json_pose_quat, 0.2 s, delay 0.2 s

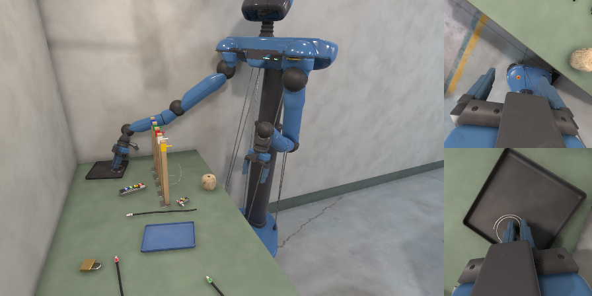R 667 -526 22, 48 4 -88, 8 -100 0, 14. L 328 216 149, 22 0 -98, 0 -100 0, 94. Base. Camera 1112 704 700, -68 -60 -42, -68 73 5
{"right": {"position": [0.667, -0.526, 0.022], "rotation": [0.011, -0.968, -0.041, -0.247], "gripper": 0.014}, "left": {"position": [0.328, 0.216, 0.149], "rotation": [0.001, -0.994, -0.001, -0.109], "gripper": 0.094}, "base": [0.000, 0.000, 0.000]}

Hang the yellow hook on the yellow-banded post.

{"right": {"position": [0.668, -0.525, 0.020], "rotation": [0.011, -0.968, -0.040, -0.246], "gripper": 0.000}, "left": {"position": [0.329, 0.216, 0.149]}}
